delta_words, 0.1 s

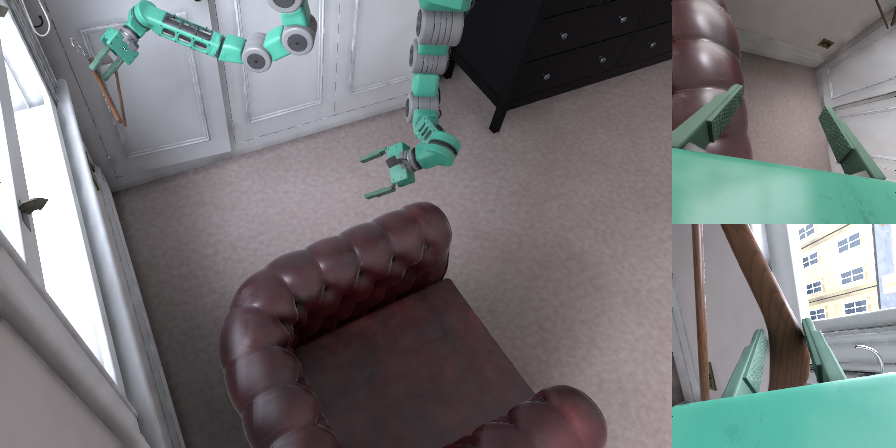R -705 1159 1430, -54 37 -75, -32 -92 -22, 45. L 140 1209 1070, -77 62 10, -12 -30 95, 104. Base. Camera 1661, 3 80 60, 100 -4 0

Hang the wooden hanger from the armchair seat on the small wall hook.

R left 32 up 11 away 36 tipnear 2 ccw 2 tipleft 7 close 10 L right 0
